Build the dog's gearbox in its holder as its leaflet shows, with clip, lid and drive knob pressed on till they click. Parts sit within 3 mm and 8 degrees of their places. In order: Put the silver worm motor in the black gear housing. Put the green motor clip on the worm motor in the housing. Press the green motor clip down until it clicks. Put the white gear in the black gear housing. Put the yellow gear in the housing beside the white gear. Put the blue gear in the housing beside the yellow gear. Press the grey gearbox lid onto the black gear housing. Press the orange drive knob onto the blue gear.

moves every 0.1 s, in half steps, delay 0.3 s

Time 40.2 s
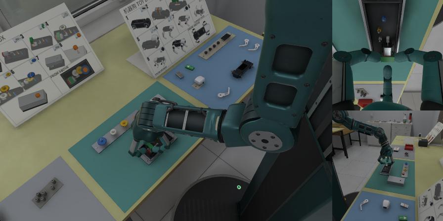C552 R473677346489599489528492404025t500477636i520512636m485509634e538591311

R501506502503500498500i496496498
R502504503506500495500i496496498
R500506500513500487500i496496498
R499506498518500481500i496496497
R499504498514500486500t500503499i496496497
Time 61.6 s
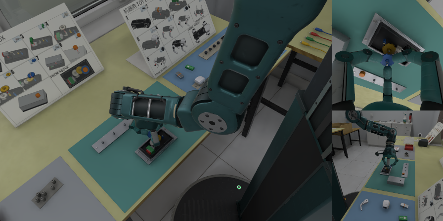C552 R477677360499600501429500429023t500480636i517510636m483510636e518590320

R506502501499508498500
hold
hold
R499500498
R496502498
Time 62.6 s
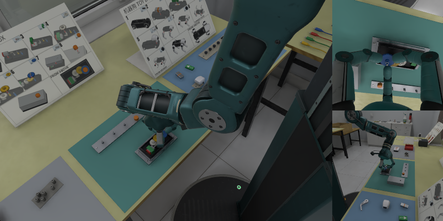C552 R484678360500600500412500453023t500480636i517510636m483510636e519590321

R501506502i496497498m504496498
Ri496497498m504496498
Ri496497498m504496498
Ri496497497m504496497
Rt500502499i497497498m503497498
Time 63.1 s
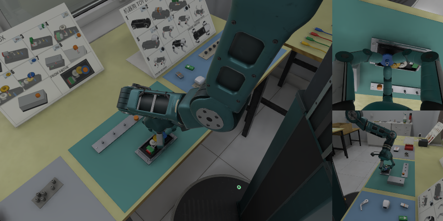C552 R484680360500600500412500453023t500480636i517510636m483510636e518590322

Rt500501499i498498498m502498498
Rt500501500i499499500m501499500
Rt500499500i501500500m499500500
R500498500t500498500i501501500m499501500
R500494500t500497500i502501500m498501500
R500480503500496500500t500495500i505503500m495503500
R500470510500488500500t500490501i509505500m491505500
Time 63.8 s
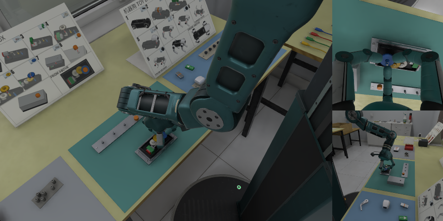C552 R484680360500600500412500453023t500480636i517510636m483510636e518590322

R501472533500468500500t500488505i513508506m487507506
R504484556500444500500t500486512i512507511m486508513
R504492579500420500500t500483515i512507513m485509515
R506498590502404499500t500482510i516509510m485509509
R505500596503400500500t500486504i514508506m488507504
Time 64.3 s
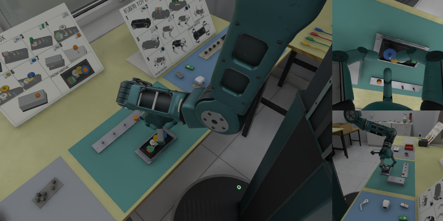C552 R484675363500600500418500443043t500469638i525515638m475515638e520591321

R504502592501404502500
R504502582501412502500t500497500
R503504572504424502500
R503504552504450502500
R502504529504476502500
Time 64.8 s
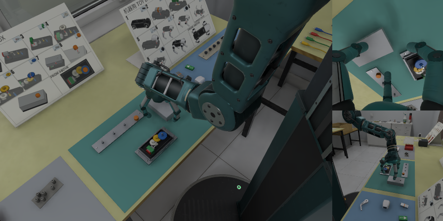C552 R485674383501600499476499403088t500447653i545526652m455526652e522591323

R502502509503492500500
hold
hold
hold
R500510500498500501500
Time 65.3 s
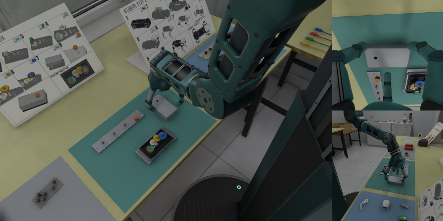C552 R486676397500600500524500403092t500445652i547527653m453527652e521590328

R501518502
R501524502
R500524500
R500520500
R500514500
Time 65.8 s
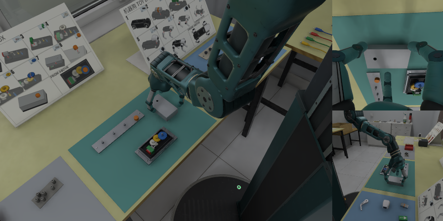C552 R486677397500600500524500403092t500446652i547527653m453527652e521590329

hold
R500502500
hold
hold
Rt500505500i496498500m505497500
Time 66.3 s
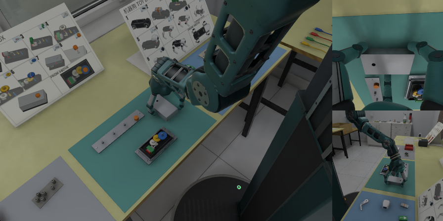C552 R486682397500600500524500403092t500446652i547527653m453527652e519589332

hold
Rt500505500i496498500
Rt500505500i496498500m504497500
Rt500505500i496498500m504498500
Rt500505499i496497500m504498500
Rt500499500i496497499m500500501
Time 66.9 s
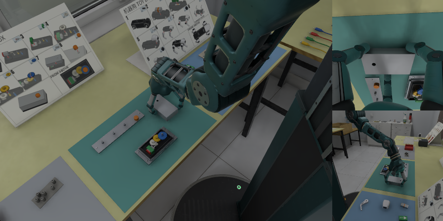C552 R486682397500600500524500403083t500451653i544525653m457525652e519589332

Ri496497498
Ri496497497
Rm500500499
Rt500506500i493496500m507496499
Rt500511498i487493499m514492497
Rt500515497i483490497m519489496
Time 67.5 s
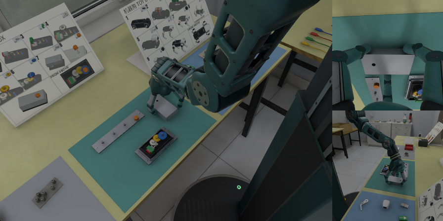C552 R486682397500600500524500403078t500452652i539523651m457525653e519589332

hold
hold
Rt500505499i486492496
hold
hold
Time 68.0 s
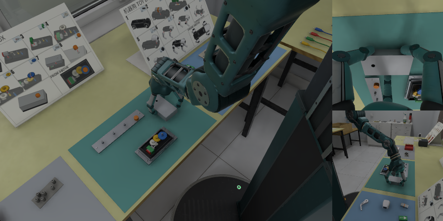C552 R486682397500600500524500403068t500461651i534520651m457525652e519589332

R500490500i486493496
R499476496500504500500i486493496
R497456477500520500500i486493496
R495444455500540500500i486493496
R495452433499564498500i486494496
R492466419499580498500i486494496m520490496
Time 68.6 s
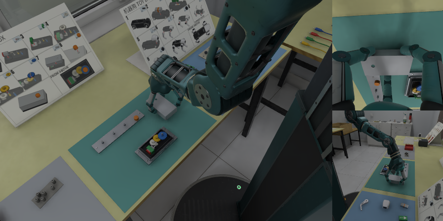C552 R486678396500600500521500402067t500462651i533519651m457525652e520589330

R490482411500590500500i485494496m520490496
R491494405500596500500i485494496m520490496
R489500403499600498500i485494496m520490496
R489502403497600500500i485495496m520490496
R491508412497588500500i485495496m520490496
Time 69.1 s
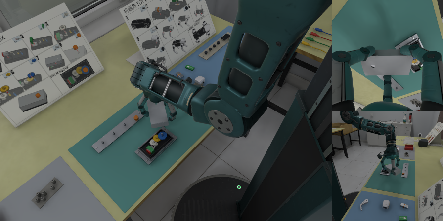C552 R484669377499600501458500409067t500462651i533519651m457525652e524591320

R494516425496574498500i485495496m520490496
R496518450496550498500i485495496m520490496
R497514474497526500500i485495496m520490496
R498508491i485496496m520490496
Ri485496496m520490496
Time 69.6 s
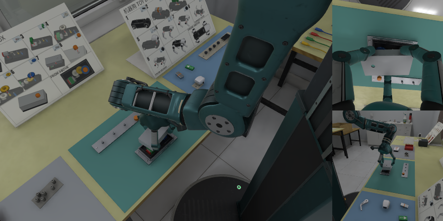C552 R482670356499600501408500461067t500462651i533519651m457525652e521591319

R500502500499500498500i484496496m520490496
Ri484496496m521491496
Ri484496496m521491496
Ri484497496m521491496
R499504498500502500500i484497496m521491496
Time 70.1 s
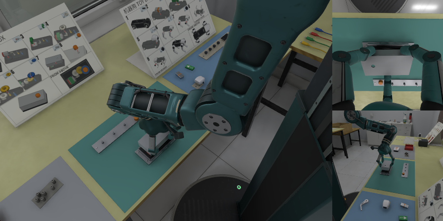C552 R482673353500600500404500471067t500462651i533519651m457525652e520591320

R496510498500504500500i484497496m521491496
R496514498t500504499i484497495m521491496
R496514498i484497495m521491496
R497510500i484497496m521491496
R500506500i484497496m521491496
R500506500i484497496m521491496
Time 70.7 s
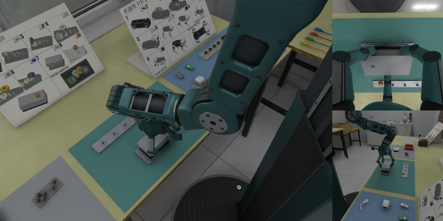C552 R481674352500600500404500473067t500462651i533519651m457525652e518590321

R499508498t500503499i484498496m521491496
R499514498i484498496m521491496
R500518500i484498496m521491496
R501518502t500503500i484498496m521491496
R501518502i484498496m521491496
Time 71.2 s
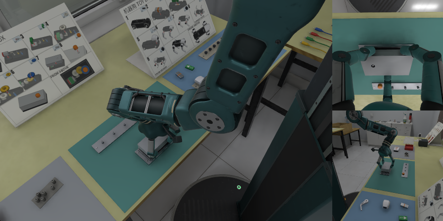C552 R481677352500600500404500473067t500462651i533519651m457525652e517590321

Ri484498497m521491497
R501514502i485499497m521491497
R501512502i485499498m521491497
Ri486499498m521491497
Rt500504499i490494498m517490498
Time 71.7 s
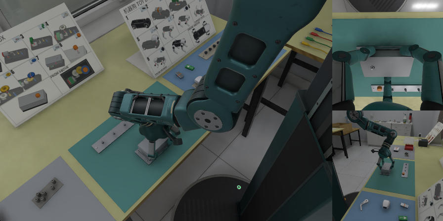C552 R481679352500600501404500473066t500462651i532518650m456525652e516590322

R501506502t500502500i496498500m507496500
R500502500t500500501i500500501m500500501
Rt500498501i501501502m499500500
Rt500497501i502501502m499500500
R500488503m499500500
R500466500t500494501i504503501m497502500
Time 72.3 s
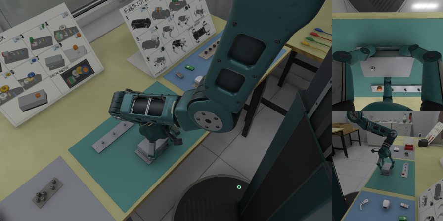C552 R481679352500600500404500473067t500463651i532519650m455526652e516590321

R500456500t500487501i512507501m493504500
R502460499t500488500i515509500m495503500
R500474500t500491500i510506500m498501500
Ri504502499m502499500
Rt500498500m504498500
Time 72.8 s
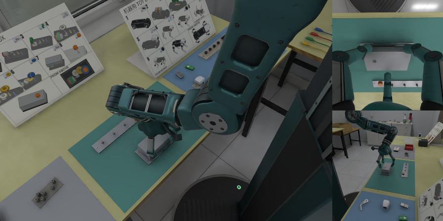C552 R481673352500600500404500473085t500452653i541524653m450529652e518590320

hold
Rt500501499i498499500m501499500
R497498505500490500500t500507499i494496500m505497500
R491498515500478500500t500512497i489494497m510494500
R481498528500456500500t500512495i489494495m511494498
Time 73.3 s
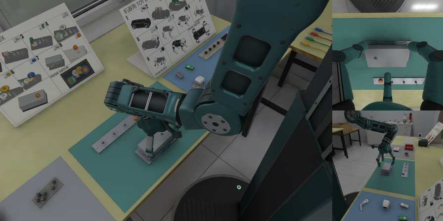C552 R481671352500600500404500473093t500446653i547527652m451528652e519591320

R473500540500434500500t500511491i490494491m510494494
R468500546500420500500t500511488i489494487m510494488
R466500550501414502500t500512489i490494489m511494486
R464500551501414502500i491495493m510494490
R464500551501412502500i498499498m508495495
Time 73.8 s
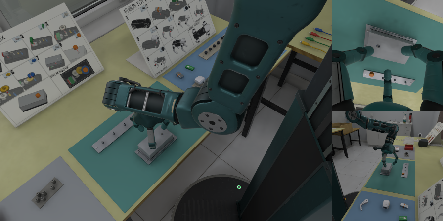C552 R477670358500600500416500445065t500460647i535520647m463521650e518590321

R464504551501412502500t500502500i497498500m502499499
R466510553501412502500t500502500m503498500
R466522553501412502500t500496504i494497498m505497498
R466536550501414502500t500500501i499499500m502499500
R470542542502428503500t500502499
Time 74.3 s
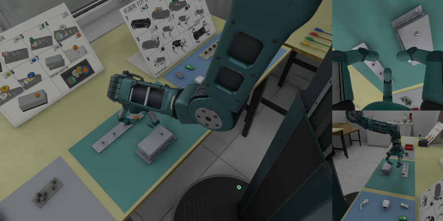C552 R467671372501600499488499401038t500472637i524514637m476514637e517590322

R476542534501446504500
R487532518500468503500
R495522507
R500512500501498502500
hold
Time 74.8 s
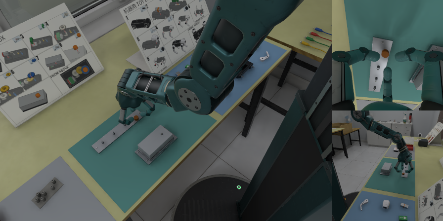C552 R460680383501600500549499413034t500474637i522513637m479512637e511588330

hold
R501506502t500501500i498499500m502499500
R501514502t500505500i496497500m504497500
R501516502
R500512500t500504500i495497500m504497500
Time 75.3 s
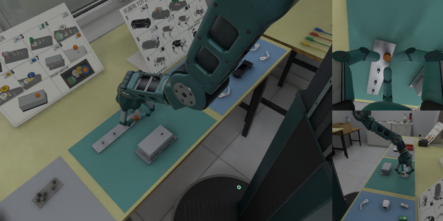C552 R459683384500600500552500414034t500474637i522513637m478512637e509587333

R500506500t500504500i495497500m504497500
Rm504497500
Rt500504500i495497500m505497500
R499500498t500504500i495497500m505497500
Rt500504500i495497500m505497500
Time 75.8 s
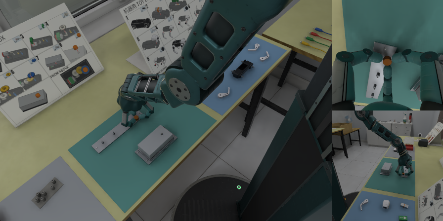C552 R459686384500600500552500414020t500481637i515509637m484509637e507586335

Rt500501498i497498497m503498497
Rt500504496i492496493m507496493
Rt500508494i488493490m511494490
R501498502t500508494
R501490502
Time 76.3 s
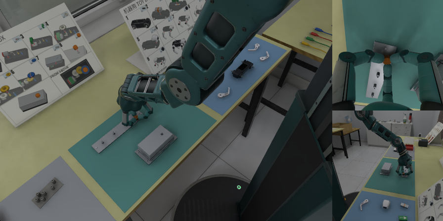C552 R459685384500600500552500414013t500483637i512507637m488507637e507586335

R505478496t500507496
R519460482i489493491
R535446467
R559446443
R582452420
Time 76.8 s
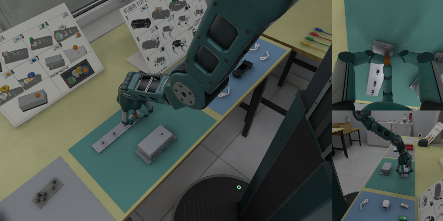C552 R460683384500600500551500414012t500484635i512507636m488507636e509587333

R591468412
R583484421
R558498444
R530506471
R508506491
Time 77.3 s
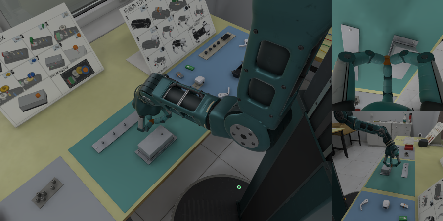C552 R478671366499600500552501414012t500484635i512507636m488507636e533591312

hold
hold
R502500499
hold
hold
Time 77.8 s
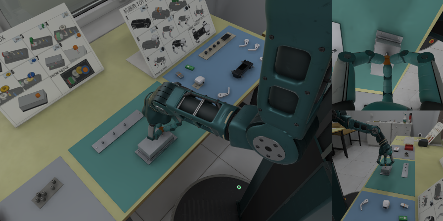C552 R484671360500600500551500414012t500484635i512507636m488507636e541590305

R500508500
R500514500
R500516500
R502516499
R500514500
